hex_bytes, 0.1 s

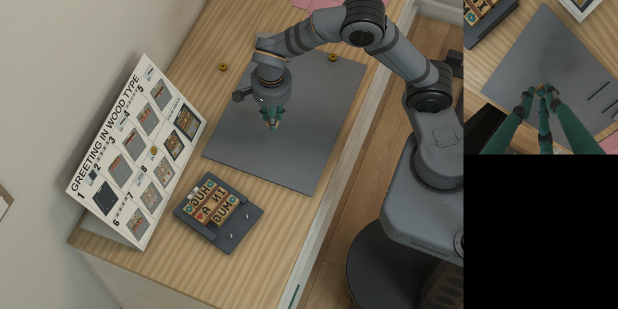R 12 1544 919, 1 100 0, -86 0 51, 27. Base. Camera 1644, -6 88 47, 100 6 0

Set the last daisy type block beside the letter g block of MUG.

9767E47FE7FD7F8821D67800800800
